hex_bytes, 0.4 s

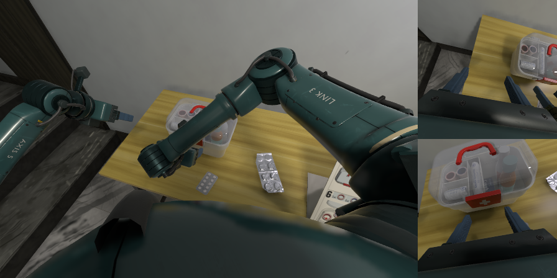R -68 492 357, 23 70 67, 94 0 -33, 75. L -292 404 423, 18 79 59, 95 0 -30, 80. Base. Head -19 51. Camera 1349, 0 78 63, 100 0 0

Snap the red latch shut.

7E37F156F80080080000080080080080080080044C800800800800800
